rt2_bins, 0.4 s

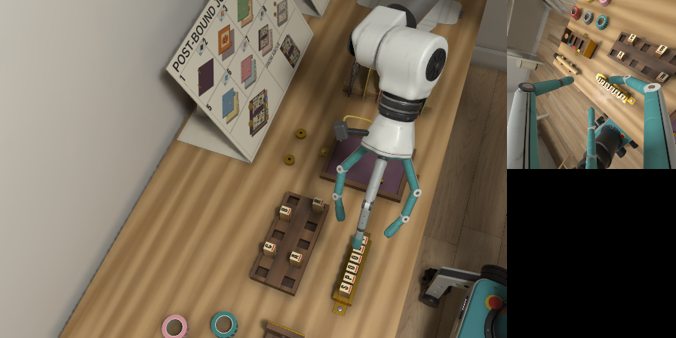R 435 166 180, -7 60 -79, 7 -79 -61, 81, tips 0 -47 200, 41 23 199, -41 23 199. Camera 374 518 966, 31 -41 -86, -87 -48 -8

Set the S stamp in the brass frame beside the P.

1 128 128 128 128 128 128 136 128 128 128 128 128 128 128 128 128
